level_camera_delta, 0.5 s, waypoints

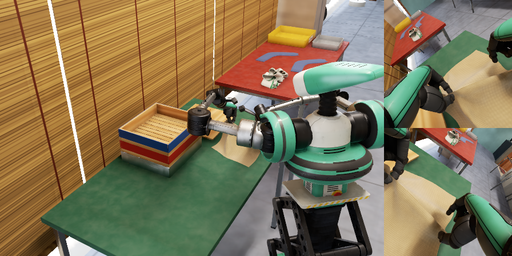R 323 1015 1625, -11 99 7, 49 -1 87, 26, tips 15 19 124, 15 75 126, 6 44 74, -10 41 66, -22 39 59. L 198 988 1710, 11 99 -8, -62 0 -79, 0, tips 16 -40 123, 17 -53 124, 6 -45 63, -10 -43 56, -22 -42 51. Base. Camera 1095, 0 51 86, 100 1 0

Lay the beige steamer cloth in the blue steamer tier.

R495549501500500500498t500502500i500499499m500500499r500500500l500500500 L500500500t502483493i503517492m500500501r500500500l500500500 B500500500
